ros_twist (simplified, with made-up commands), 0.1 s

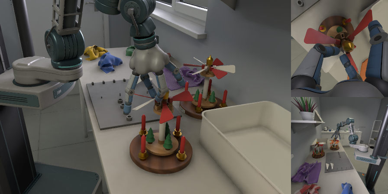R 592 -184 229, 18 15 -97, 66 -75 1, 7, tips 0 -12 157, 97 0 156, 0 14 157, -98 0 156. Base. Camera 683 -854 563, -16 88 -45, 98 19 3

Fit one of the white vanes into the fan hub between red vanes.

twist: {linear: {x: -0.007, y: -0.004, z: -0.013}, angular: {x: 0.00, y: 0.00, z: 0.00}}
gripper: {position: 0.000}
thumb: {thumb_x: 0.000, thumb_y: 0.000, thumb_z: 0.000}
index: {index_x: 0.000, index_y: 0.000, index_z: 0.000}
middle: {middle_x: 0.000, middle_y: 0.000, middle_z: 0.000}
ring: {ring_x: 0.000, ring_y: 0.000, ring_z: 0.000}
cmd_vel: {linear: {x: 0.000, y: 0.000}, angular: {z: 0.00}}
